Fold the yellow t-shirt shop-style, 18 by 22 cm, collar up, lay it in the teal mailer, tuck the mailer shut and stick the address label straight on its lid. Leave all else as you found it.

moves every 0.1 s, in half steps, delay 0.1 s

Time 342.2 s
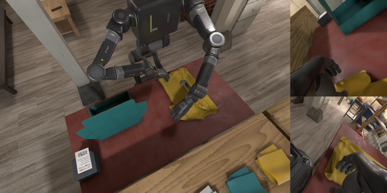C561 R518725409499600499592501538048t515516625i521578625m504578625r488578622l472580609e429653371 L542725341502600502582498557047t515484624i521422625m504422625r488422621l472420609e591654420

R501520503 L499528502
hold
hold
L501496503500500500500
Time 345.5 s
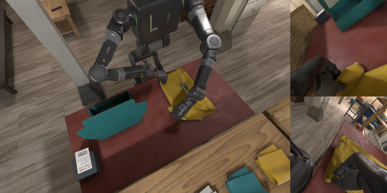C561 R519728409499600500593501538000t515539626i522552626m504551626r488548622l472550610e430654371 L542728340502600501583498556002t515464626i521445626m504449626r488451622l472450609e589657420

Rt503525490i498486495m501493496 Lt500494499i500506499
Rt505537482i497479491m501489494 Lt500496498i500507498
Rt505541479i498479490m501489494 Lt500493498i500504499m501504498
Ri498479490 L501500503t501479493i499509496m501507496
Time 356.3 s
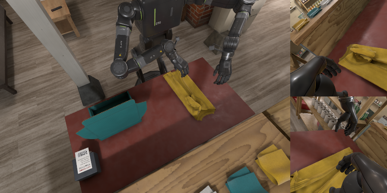C561 R552699411504600506583500445047t515516624i521578625m504578625r488579621l472580609e457661385 L606697392491600500507501600047t515484624i521422625m504423625r487422622l472420609e645634483

hold
hold
hold
R504496512500500500500
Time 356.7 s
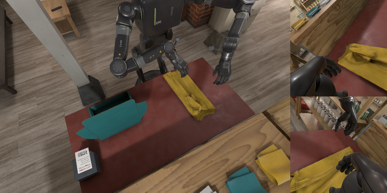C561 R550700407505600508583500444047t515516624i521578625m504578625r488579621l472580609e456661385 L604698388491600501507499600047t515484624i521422625m504423625r488422622l472420609e645634482

L504496512
hold
hold
hold
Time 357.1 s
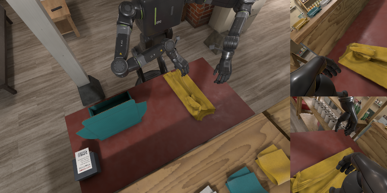C561 R551699409505600507583500444047t515516624i521578625m504578625r488579621l472580609e457661385 L605698390491600501507500600047t515484624i521422625m504423625r488422622l472420609e645634483

hold
hold
R506498475500502500500 L498502487
R512498445 L497506472500498500500
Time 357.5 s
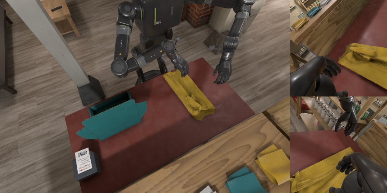C561 R551699408505600507583500444047t515516624i521578625m504578625r488579621l472580609e457661385 L605698389491600501507500600047t515484624i521422625m504423625r488422622l472420609e645634483

R517498421500504500500 L495510458
R517500415500506500500 L496512454500496500500
R520500412 L497512453
R521500410498506499500e505480491 L497512453498496499500
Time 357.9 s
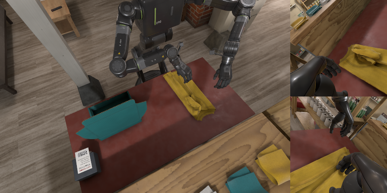C561 R555700392505600508581501441047t515516624i521578625m504578625r488579621l472580609e456658384 L604701380491600501505499600047t515484624i521422625m504423625r487422622l472420609e642636474

R524500409499506497500 L495512450
R527502404499506497500 L496514448499496497500
R529504400500506500500 L497514446
R530504401498506499500 L495514444500496500500
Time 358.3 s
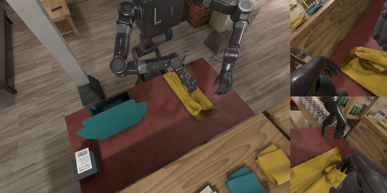C561 R561700373505600507579500439047t515516624i521578625m504578625r488579621l472580609e459656382 L604704370491600501503500600047t515484624i521422625m504423625r488422622l472420609e637638466

R532506403 L495514444500496500500
R533512406 L497514446498496499500e464510450
R530518409 L496512448498496499500e464508457
R529522413 L497512451498496499500e462510456
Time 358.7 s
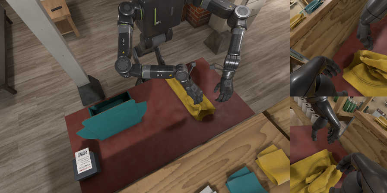C561 R567703354505600507578500437047t515516624i521578625m504578625r488579621l472580609e467655382 L603707359491600500501500600047t515484624i521422625m504423625r488422622l472420609e631640457

R529524419 L496512454
R529526425 L497512457
R527528431 L497510459498498499500
R525526437 L497508463498496499500
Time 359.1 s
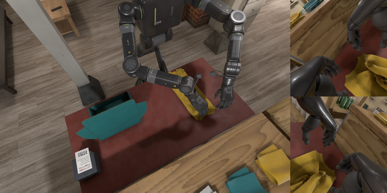C561 R573708339506600507578500437047t515516624i521578625m504578625r488579621l472580609e479655382 L603710350491600500500500600047t515484624i521422625m504423625r488422622l472420609e623643450

R515516461 L497504476
R507504485
hold
hold
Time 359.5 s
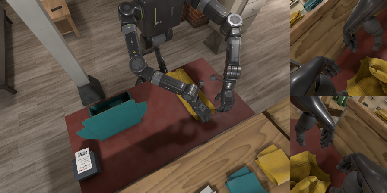C561 R575711334506600507578500437047t515516624i521578625m504578625r488579621l472580609e484655384 L602711347491600500498500600047t515484624i521422625m504423625r488422622l472420609e620644447

hold
hold
hold
R502498501 L501498503
hold
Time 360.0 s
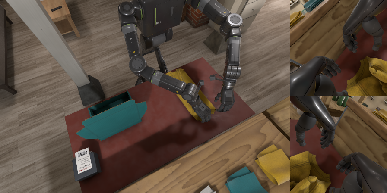C561 R575711334506600507578500437047t515516624i521578625m504578625r488579621l472580609e484655384 L603711347491600500498500600047t515484624i521422625m504423625r488422622l472420609e620644447

L501498503
hold
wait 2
R499514502 L497512501501500498500
R500530500501500503500 L497528501
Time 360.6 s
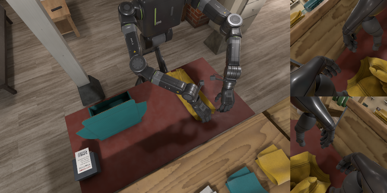C561 R575711333506600506578499437047t515516624i521578625m504578625r488579621l472580609e485655384 L603711347491600499498500600047t515484624i521422625m504423625r488422622l472420609e620645447

R502544501 L498544499503500499500
R503546499 L501548498503500499500
R504550501499500502500 L499550497503500499500
R503550499499500504500 L500548500
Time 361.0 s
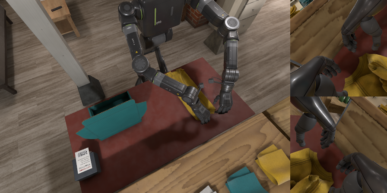C561 R576719333505600507578501437047t515516624i521578625m504578625r488579621l472580609e489659386 L603719346492600501498499600047t515484624i521422625m504423625r488422622l472420609e615650445

R502546501 L498546499501500498500
R500538500499500502500 L499540502
R500522500 L497524501501500498500
R499508502
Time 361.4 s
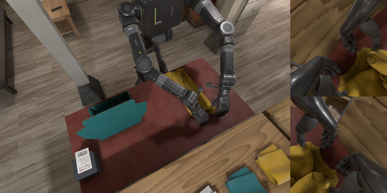C561 R576728332503600507578502437047t515516624i521578625m504578625r488579621l472580609e494661389 L603728346493600502498498600047t515484624i521422625m504423625r488422622l472420609e611655443

hold
hold
hold
Rt500506500i500495500m500495500r500495500l500495500 Lt500495500i500505500m500504500r500505500l500506500
hold
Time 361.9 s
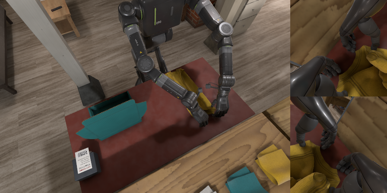C561 R576728333503600507578502437047t515516624i521578625m504578625r488579621l472580609e495661389 L603728346493600502498497600047t515484624i521422625m504423625r488422622l472420609e610655443

R497500503i500495500l500495500 L499500504m500504500r500505500
R497500503t500505500i500495500m500495500r500495500l500495500 L499500504t500496500i500504500m500504500r500505500l500505500
R497500503t500505500i500495500m500495500r500495500l500495500 L501500504t501496500i500504500m500504500r500505500l500505500
R497500503i500495500r500495500l500495500 L501500504i500504500m500504500r500505500l500505500
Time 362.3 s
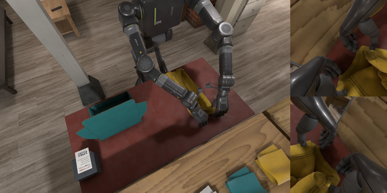C561 R576728333503600507578502437036t515520625i521571625m504572625r488572621l472573609e494661389 L603728346493600502498497600038t514481624i521428625m504428625r488428622l472427609e611655443

R496500505t500506500i500495500m500495500r500495500l500495500 L498500506t500495500i500504500m500504500r500505500l500505500
Rt500506500i500495500m500495500r500495500l500495500 L498500506t500495500i500504500m500504500r500505500l500505500
R495502503t500506500i500495500m500495500r500495500l500495500e497496497 Lt500495500i500504500m500504500r500505500l500505500
R495502503t500507499i500495500m500495500r500495500l500495500 Lt501494500i500504500m500504500r500505500l500505500
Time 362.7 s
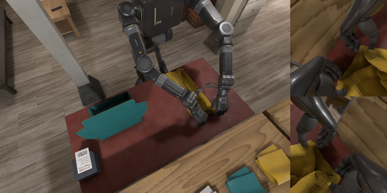C561 R576728333503600507578502437027t515524625i521566625m504566625r488567621l472568609e493662389 L603728347493600503498497600031t514478624i521432625m504432625r488434622l472433609e611654444

Rt500507499i500494500m500495500r500495500l501495500 L499500504t500494500i500504500m500504500r500505500l500505500
R497502503t499507499i500494500m500495500r500495500l501495500 L499502504t500494500i500504500m500504500r500505500l500505500
Ri500494500m500495500r500495500l500495500 L501502504t500494500i500504500m500504500r500505500l501505500
R496502505t499505500i500494500m500495500r500495500l500495500 L501502504t500493499i500505500m500504500r500505500l501505500
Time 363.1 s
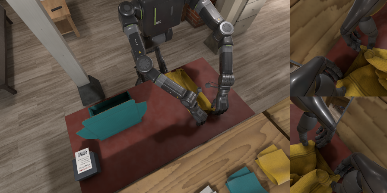C561 R575728333503600507578502437015t516530625i521559626m504560625r488560622l473561609e492661388 L603728347493600502498497600021t515474625i521437625m504438625r488441622l472440609e612654444

Rt500505500i500493500m500495500r500495500l500495500 L500502506t500493499i500505500m500504500r500505500l500505500
Rt500506500i500493499m500495500r500495500l500495500 Lt500493499i500505500m500504500r500505500l500505500
R497502503t500507500i500492499m500495500r500495500l500495500 L501502504i500505500m500505500r500506500l500505500
R494502504t500508499i500493498m500495500r500495500l500495500 Lt500495500i500506500m500505500r500506500l500505500
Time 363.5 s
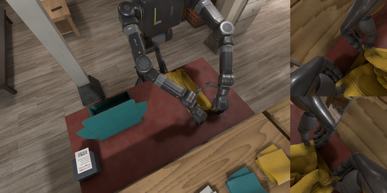C561 R575728334503600507578502437006t515533625i521553626m504554625r488554622l472555609e492661388 L603728348493600502498498600011t515468624i521442626m504442625r487447622l472446609e613654445

Rt500503499m500495500r500495500l500495500 L499502504t500495500i500506500m500505500r500506500l500505500
Rt500504498i500498499r500495500 Lt500494500i500507499m500505500e501496498
Rt501518495i499491497m500496498 L499502504t500493500i500507499m500506500
Rt502531488i498485494m501494496 Lt500497499i500506498m500506499
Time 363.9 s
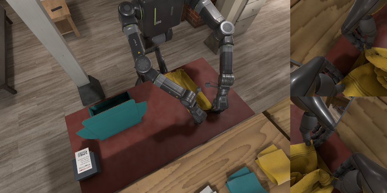C561 R575728334503600507578502437002t516534625i522552626m504550626r488548622l472549609e491661388 L603728348493600502498498600003t515466625i521449626m504447626r487453622l472451609e613653445

Rt504539481i497479490m501492494 Lt500495499i500502499m500502499
Rt504538481i497478489m501491494 Lt502480494i499509497m501506497
Lt504466486i498514493m501509495
R500498500 L501498503t505459480i497519491m501511494
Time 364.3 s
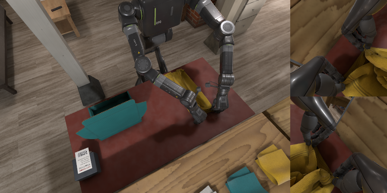C561 R574728334503600507578502437000t516538625i522552626m504551625r488547622l472549609e491661388 L603728348493600502498498600000t515465625i522451625m504450626r487453622l472452609e613653445

R501486496497500497500 L503486499496500501500
R505472491496500494500 L505472491492500499500
R504460487492500491500 L506460487489500501500
R507452485492500491500 L509454484487500500500
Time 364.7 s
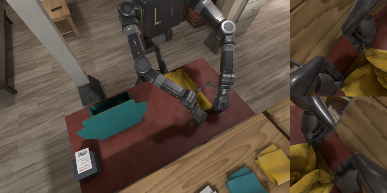C561 R575727333504600506578500437000t516538625i522553626m504551625r488547622l472549609e490661387 L603726347493600500498500600000t515460625i522450626m503452625r487453622l472452609e614653445

R506450481492502491500 L511450485487498500500
R510450482492502491500 L510450482489498501500
R509454480494502492500 L511452480489498501500
R509456480494500492500 L511456480490500499500
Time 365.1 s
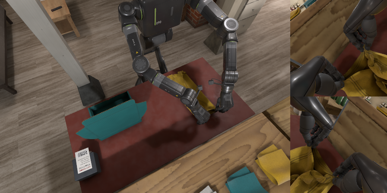C561 R577717329511599500577492437000t516538625i522553626m504551625r488547622l472549609e488658385 L606717343493599492497508600000t515460624i522450626m503452625r487453622l472452609e617649446

R509460480494500492500 L510460482490500499500
R507466485 L508466484
R502480492497500497500
R501490498 L499490497498500499500
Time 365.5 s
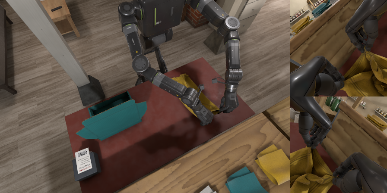C561 R579710324515599497577487437000t516538625i522553626m504551625r488547622l472549609e489656385 L608710338493599487497513599000t515460624i522450626m503452625r487453622l472452609e617647445

hold
hold
hold
hold
L499498504
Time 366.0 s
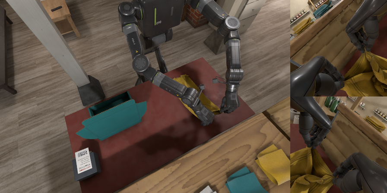C561 R579710324515599497577486437000t516538625i522553626m504551625r488547622l472549609e489656385 L608709338494599486497514599000t515460624i522450626m503452625r487453622l472452609e617647445

R499496504 L498498506
hold
R497496503
hold
hold
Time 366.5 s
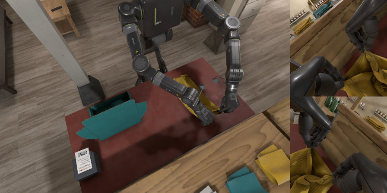C561 R579709324515599497577486437000t516538625i522553626m504551625r488547622l472549609e488656385 L608710339494599486497514599000t515460624i522450626m503452625r487453622l472452609e617647446

R493482515 L494480513e514482509
R487464525499500497500 L487464525498500499500e532470519
R482452534497500497500 L484452535496500501500e543464529
R479452537497500497500e448486485 L481454540496500501500
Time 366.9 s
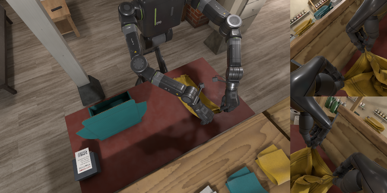C561 R578706327516599496576485437000t516538625i522553626m504551625r488547622l472549609e482655383 L606706341494599485497515599000t515460624i522450626m503452625r487453622l472452609e623642449

R481456540 L481456540496500501500
R481458540499500497500 L479458539
R479462544 L477460543
R476462547 L476460549
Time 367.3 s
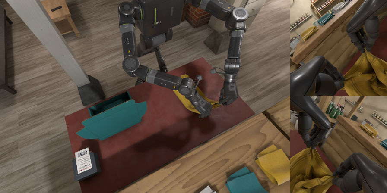C561 R574698334518598494576482437000t516538625i522553626m504551625r488547622l472549609e472653381 L603698348494598482497517598000t515460624i522450626m503452625r487453622l472452609e630638455

R472462552 L474460555
R473462556 L473462556500500500500
R470466560 L471464558
R471470562 L469472562e522484530
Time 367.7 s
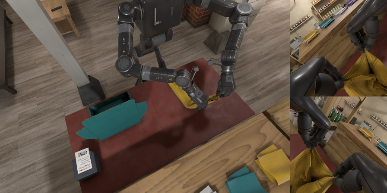C561 R569691344518598494576482437000t516538625i522553626m504551625r488547622l472549609e464652381 L598691358494598482497518598000t515460624i522450626m503452625r487454622l472452609e635635462

R469474563501500503500 L468476565502500501500e520484530
R467476567503500503500 L467478567504500501500e521484532
R466480571e464492501 L464480570
R464484570503500503500e468492502 L464484570504502499500
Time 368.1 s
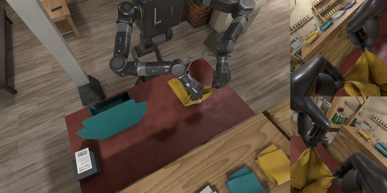C561 R563686356517598495576483437000t516538625i522553626m504551625r488547622l472549609e457651381 L592686370494598483497517599000t515460624i522450626m503452625r487454622l472452609e639633468

R467488567503500503500e470492503 L465490568506502500500
R469498563504498506500 L469498563506500500500
R472516560504498506500 L470516560506500500500
R472530558504498506500 L471530556506500500500
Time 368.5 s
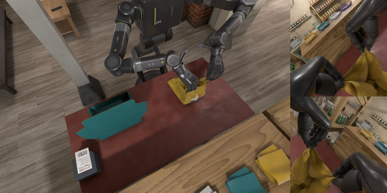C561 R557685369515599497577486437000t516538625i522553626m504551625r488547622l472549609e452651382 L586685383494599486497514599000t515460624i522450626m503452625r487454622l472452609e642632473

R474544555505500504500 L474544553508502501500
R475550551504500506500 L475548551
R476548547 L476548547506500500500
R479544546503500505500 L477546545
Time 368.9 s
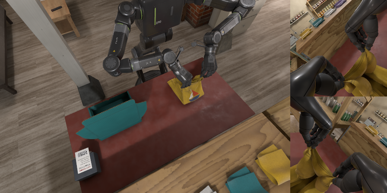C561 R552694379512599499577490437000t516538625i522553626m504551625r488547622l472549609e449656384 L581694393493599490498510599000t515460624i522450626m503452625r487454622l472452609e642638475

R479542544503498503500 L480542542504500499500
R480542542505498504500 L480542542506502500500e500520506
R481538538503500503500 L481538540e499516504
R482538536503500505500 L479538537504500501500
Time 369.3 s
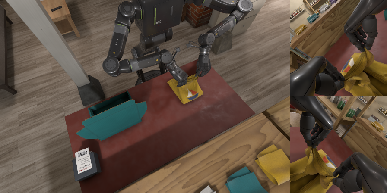C561 R549701386510599501578493437000t516538625i522553626m504551625r488547622l472549609e447659386 L578701400494600493498507600000t515460624i522450626m503452625r487454622l472452609e642641476

R482538536 L482538536504500501500
R485536533503500503500 L483536532
R490524524 L489524522503500499500
L494510511
